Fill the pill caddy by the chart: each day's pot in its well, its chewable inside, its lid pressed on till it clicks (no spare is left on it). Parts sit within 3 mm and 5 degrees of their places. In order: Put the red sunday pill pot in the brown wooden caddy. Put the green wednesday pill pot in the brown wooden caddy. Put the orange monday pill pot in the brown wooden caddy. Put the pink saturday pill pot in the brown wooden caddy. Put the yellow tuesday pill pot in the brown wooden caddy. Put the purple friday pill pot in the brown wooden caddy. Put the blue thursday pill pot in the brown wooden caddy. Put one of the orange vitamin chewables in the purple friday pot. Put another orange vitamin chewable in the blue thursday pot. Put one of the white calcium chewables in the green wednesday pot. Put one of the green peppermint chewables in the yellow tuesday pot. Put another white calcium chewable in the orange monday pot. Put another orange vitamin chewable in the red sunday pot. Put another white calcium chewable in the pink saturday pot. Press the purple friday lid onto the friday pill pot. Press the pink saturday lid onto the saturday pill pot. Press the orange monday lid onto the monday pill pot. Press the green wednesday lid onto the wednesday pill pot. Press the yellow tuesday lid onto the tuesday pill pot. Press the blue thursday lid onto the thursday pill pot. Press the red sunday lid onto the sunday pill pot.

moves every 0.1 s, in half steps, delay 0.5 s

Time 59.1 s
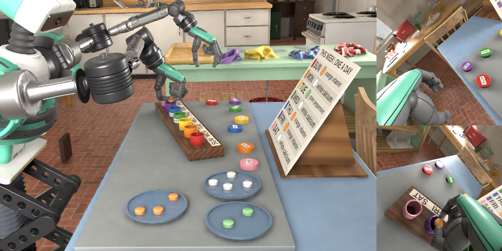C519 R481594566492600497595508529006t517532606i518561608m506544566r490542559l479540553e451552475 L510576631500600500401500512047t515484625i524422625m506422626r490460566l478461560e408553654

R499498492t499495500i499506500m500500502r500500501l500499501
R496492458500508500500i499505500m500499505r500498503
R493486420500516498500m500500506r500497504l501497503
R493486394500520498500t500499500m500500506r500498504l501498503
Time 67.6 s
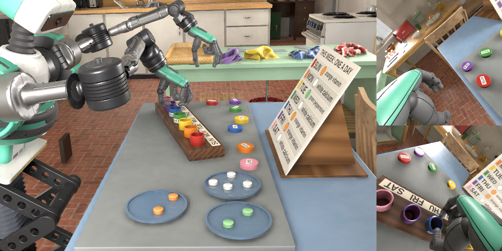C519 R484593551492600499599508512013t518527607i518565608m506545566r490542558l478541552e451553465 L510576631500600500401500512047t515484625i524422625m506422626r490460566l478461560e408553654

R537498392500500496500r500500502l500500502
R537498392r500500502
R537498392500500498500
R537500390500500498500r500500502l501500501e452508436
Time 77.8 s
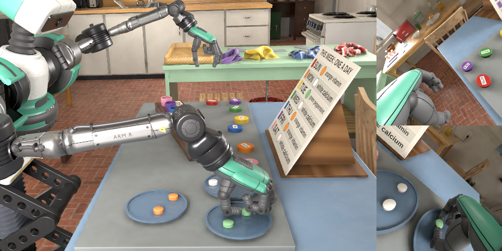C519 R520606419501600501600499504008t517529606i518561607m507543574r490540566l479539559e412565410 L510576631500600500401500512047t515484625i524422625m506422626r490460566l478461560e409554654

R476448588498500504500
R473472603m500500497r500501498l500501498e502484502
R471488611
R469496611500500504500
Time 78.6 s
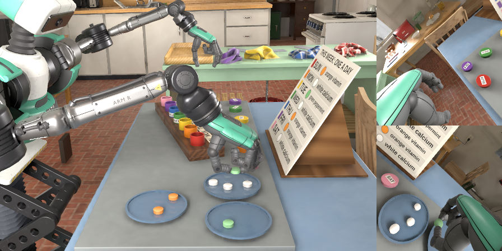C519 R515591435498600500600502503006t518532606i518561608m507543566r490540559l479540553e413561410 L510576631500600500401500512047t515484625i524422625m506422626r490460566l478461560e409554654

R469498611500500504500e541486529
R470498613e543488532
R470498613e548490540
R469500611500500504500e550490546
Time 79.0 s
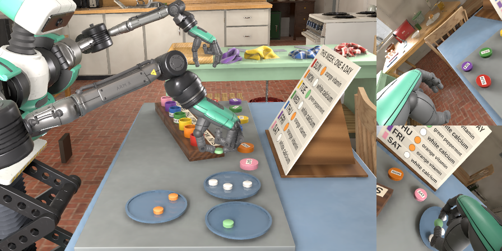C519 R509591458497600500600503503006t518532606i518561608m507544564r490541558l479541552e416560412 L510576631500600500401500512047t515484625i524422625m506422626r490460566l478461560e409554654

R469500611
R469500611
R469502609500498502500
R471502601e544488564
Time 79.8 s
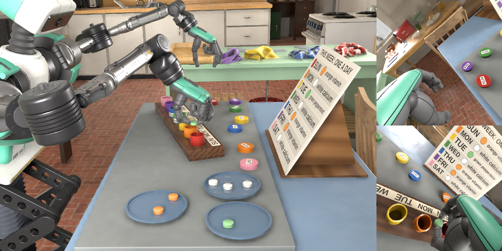C519 R497591505493600500600507503006t518532606i518561608m507544564r490542558l479541552e436556430 L510576631500600500401500512047t515484625i524422625m506422626r490460566l478461560e409553654

R500500500
R500498500
hold
hold
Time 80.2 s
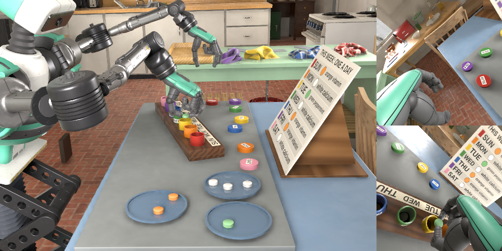C519 R492592522492600500600508504006t518532606i518561608m507544564r490542558l479541552e443555441 L510576631500600500401500512047t515484625i524422625m506422626r490460566l478461560e409553654

R500502498t500501500i500497499
R498504498t500499500i500499500
Ri500501500
R498500498t500498500i500502500
Rt500498500i500503500
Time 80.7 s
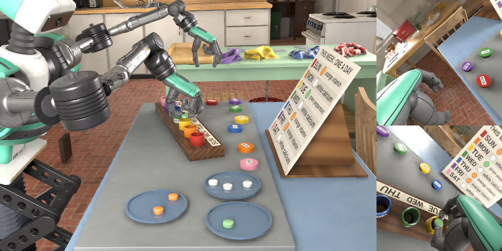C519 R492593523492600500600508504006t518532606i518561608m507544564r490542558l479541552e444555442 L510576631500600500401500512047t515484625i524422625m506422626r490460566l478461560e409553654

R501498494500498500500t500497500i500503500
R511492461500490500500t499495500i499506499m500499504r500500502l500499502
R522486424502482498500t499497499m500500506l500499503
R527488399502478498500m500499507r500499506
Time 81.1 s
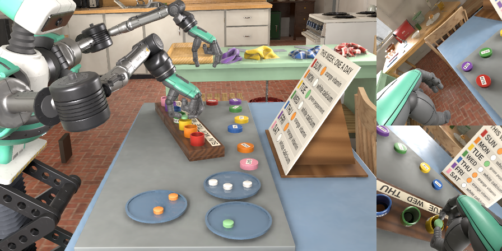C519 R491593523492600500600508504008t518530607i518561609m507544564r490542558l479541552e443555441 L510576631500600500401500512047t515484625i524422625m506422626r490460566l478461560e409553654

R529494389502478498500i500501500m500500506e439510423
R530498387502478496500r500499505l500500502e438510431
R531498389502478496500r500500502e439512439
R531500389502478498500m500500501r500500502l500500502e444514451
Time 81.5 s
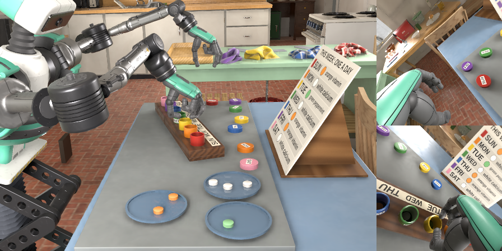C519 R492593520492600499599508507013t518527607i518566608m507544565r490541558l479541553e442556439 L510576631500600500401500512047t515484625i524422625m506422626r490460566l478461560e409553654

R533498389502476498500e450512460
R532498387502476496500l501500502e455510468
R530502387502478496500e464510475
R531500389502478496500e468506481
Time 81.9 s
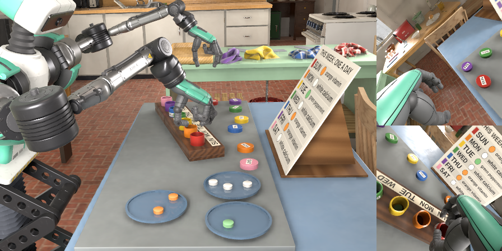C519 R498591498494600499597506522016t517525606i517569608m507543573r490540564l478540556e430558423 L510576631500600500401500512047t515484625i524422625m506422626r490460566l478461560e409553654

R531508391500476496500l500500501
R531516395500476496500
R526532405500478496500
R515542440500484498500
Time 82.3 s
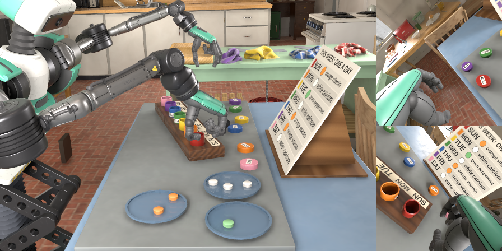C519 R505591475496600500592504538016t517525606i517569608m507543574r490540566l478540558e419561414 L510576631500600500401500512047t515484625i524422625m506422626r490460566l478461560e409554654

R506546475500488498500
R500528496
R498510500
hold
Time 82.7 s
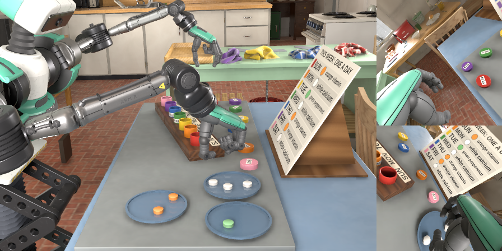C519 R511593452499600500585501553016t517525606i517569608m507543574r490540566l478540559e415563412 L510576631500600500401500512047t515484625i524422625m506422626r490460566l478461560e409553654

hold
R500518500t501502500i500497500
R502532500t501505500i501495500
R500530498
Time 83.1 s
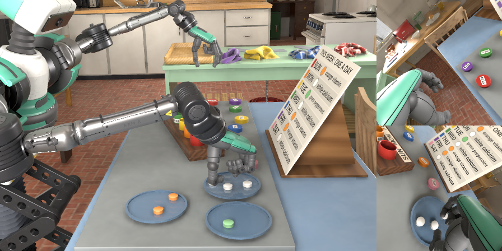C519 R513601444500600501580500561016t517525606i517569608m507543574r490540566l478540559e415566412 L510576631500600500401500512047t515484625i524422625m506422626r490460566l478461560e409553654

R500516500i500495500
Ri500495500
Rt500501500
R500504498500498502500t500499500i500500501
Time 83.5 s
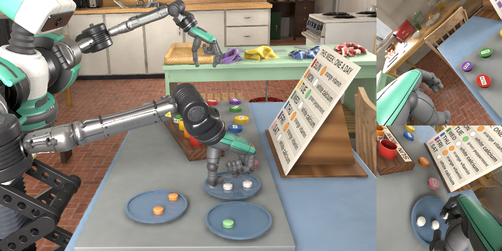C519 R513602444500600500580499560015t517526606i517568608m507543574r490540566l478540559e415566412 L510576631500600500401500512047t515484625i524422625m506422626r490460566l478461560e409553654

Rt500501499i500499499m500500499r500500499l501500499
R498504498t500502499i500498499m500500497r500500497l501500497
R498500498500502500500
R498478498500504500500t500503499i500496499m500500497r500500497
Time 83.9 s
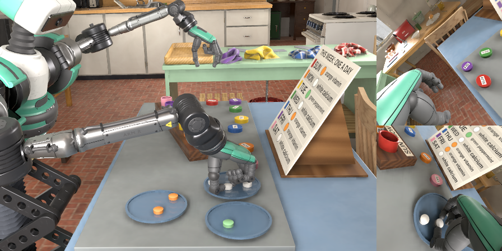C519 R514606444501600500580499561008t518530606i518562607m507543574r490540566l478540559e414567412 L510576631500600500401500512047t515484625i524422625m506422626r490460566l478461560e409553654

R498454504498506502500m500500497r500500497l500500498e506480501
R494432527498510502500t500503499i501496499m500500497l500500498e504472502
R485430554498512504500m500500497r500500497l500500498
R477446578498514504500m500500497r500501497l500501498
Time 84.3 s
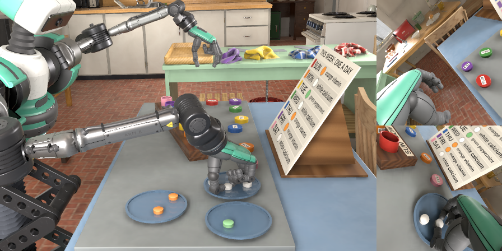C519 R514606444500600501579500561007t518530606i518561607m507543573r490540565l479540558e415567412 L510576631500600500401500512047t515484625i524422625m506422626r490460566l478461560e409553654

R472468595498514504500m500500497
R471486605498514502500
R471494605498514502500
R469498605498514504500i500495498m500501499r500501499l500501499e528488518
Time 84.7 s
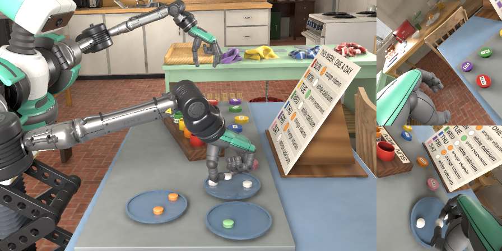C519 R513599446499600500582501558006t518532606i518561607m507544569r490540561l479540555e415564412 L510576631500600500401500512047t515484625i524422625m506422626r490460566l478461560e409554654

R469500605498512504500e534486525
R469500605498512504500e541488531
R469500605498514504500e543490534
R469504601498514504500e548490542
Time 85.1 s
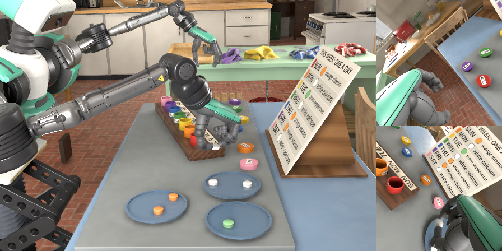C519 R508591464497600499587503549006t518532606i518561608m507544565r490541559l478541553e417562413 L510576631500600500401500512047t515484625i524422625m506422626r490460566l478461560e409553654

R474502595498512502500e544488542
R478506574500510502500
R484510550500508502500
R492508523
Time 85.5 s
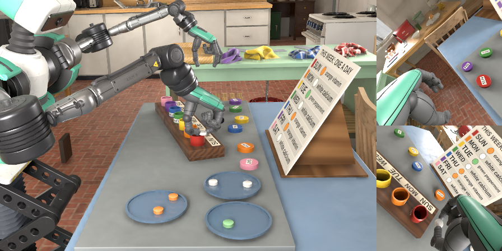C519 R502590486494600498591506540006t518532606i518561608m507545564r490542558l478542552e424559418 L510576631500600500401500512047t515484625i524422625m506422626r490460566l478461560e409553654

hold
hold
hold
R500502500500500498500t500501499i501496498
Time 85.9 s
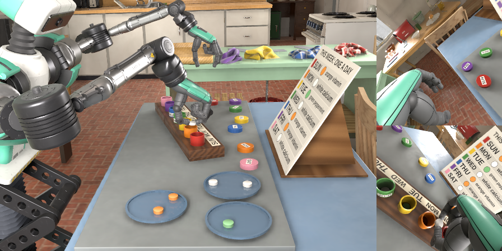C519 R496592505492600498594508532006t518532606i518561608m507545564r490542558l478542552e433557427 L510576631500600500401500512047t515484625i524422625m506422626r490460566l478461560e409553654

R500504502i500499500
R498504500t500499500i500501500
Rt500498500
Rt500497501i500502500
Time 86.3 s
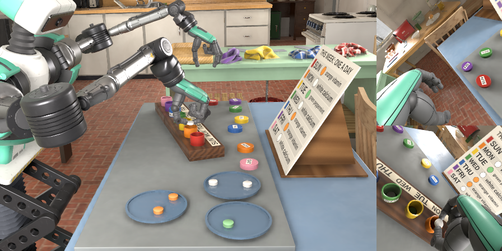C519 R495593508491600498595509530006t518532606i518561608m507545564r490542558l478542552e435557428 L510576631500600500401500512047t515484625i524422625m506422626r490460566l478461560e409553654

R500498496500502500500t500497501i500502500
R496492478500504498500t499495500i499506500m500500502r500500501l500499501
R490488457500506498500m500499505r500499504l501498503
R485488425500508498500m500500506l500499502
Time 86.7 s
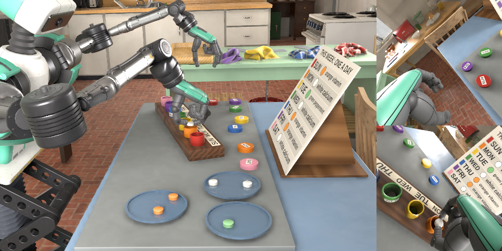C519 R495593508492600498595508530007t518531606i518562608m507545564r490542558l478542552e435558428 L510576631500600500401500512047t515484625i524422625m506422626r490460566l478461560e409553654

R479492399502510498500m500500506l501498503
R478496387502512498500m500500505r500500502l501498503e418504435
R476500388500512498500r500500502e415500443
R478498389500512498500r500500502l500500502
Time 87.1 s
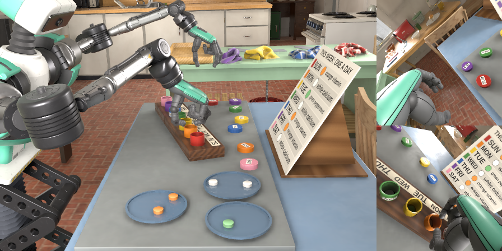C519 R495593505493600498596507528014t517527607i517566608m507544565r490542558l478541553e434558427 L510576631500600500401500512047t515484625i524422625m506422626r490460566l478461560e409553654

R478498389500512498500r500500502
R476500388500512498500r500500502l500500501
R478500387500512498500r500500502l500500501
R478498389500512498500l500500501
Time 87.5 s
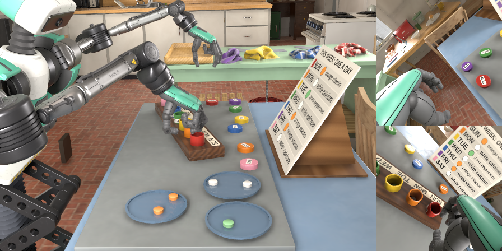C519 R491591485495600499598505521017t517525606i517569608m507544573r490541562l479538557e420559415 L510576631500600500401500512047t515484625i524422625m506422626r490460566l478461560e409554654

R478500389500512498500m499500501
R478500389500512498500
R478504389500512498500
R479518395500512498500
